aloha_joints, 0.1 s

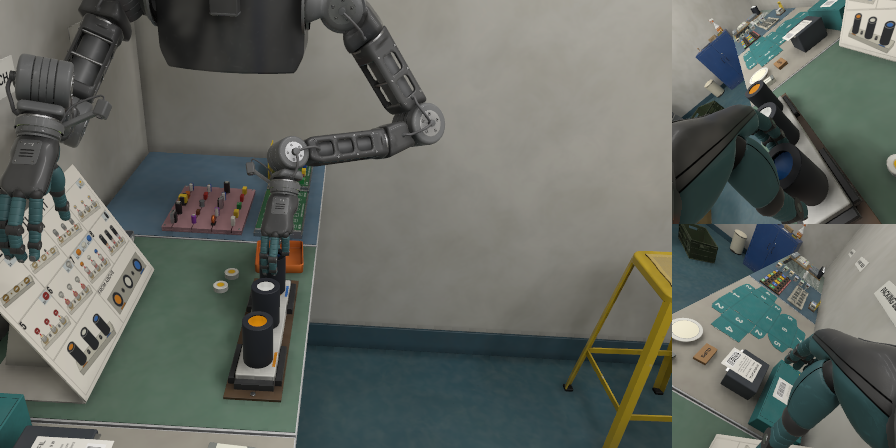R joints 45 12 -24 85 14 -88 22, 679 -162 1163, 0 0 -100, 100 0 0, 96, tips 15 -12 123, 21 106 124, 4 106 125, -13 107 122. L joints -1 41 -49 127 -7 -73 60, 353 132 933, -1 1 -100, -100 5 1, 69, tips 15 -5 125, 24 -88 126, 6 -89 125, -10 -40 66. Torso joints 529. Base. Camera 1442 264 1626, -88 0 -48, -3 100 5
[-0.018, 0.717, -0.861, 2.210, -0.119, -1.266, 1.047, 0.72, 0.015, -0.005, 0.125, 0.024, -0.088, 0.126, 0.006, -0.089, 0.125, -0.010, -0.040, 0.066, 0.789, 0.209, -0.421, 1.480, 0.248, -1.529, 0.390, 1.00, 0.015, -0.012, 0.123, 0.021, 0.106, 0.124, 0.004, 0.106, 0.125, -0.013, 0.107, 0.122, 0.529, 0.000, 0.000, 0.000]

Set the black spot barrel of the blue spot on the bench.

[0.122, 0.917, -0.936, 2.197, 0.233, -0.923, 0.654, 0.72, 0.015, -0.004, 0.125, 0.024, -0.089, 0.126, 0.006, -0.089, 0.125, -0.010, -0.041, 0.065, 0.790, 0.208, -0.421, 1.479, 0.248, -1.529, 0.389, 1.00, 0.015, -0.012, 0.123, 0.021, 0.106, 0.124, 0.004, 0.106, 0.125, -0.013, 0.107, 0.122, 0.529, 0.000, 0.000, 0.000]
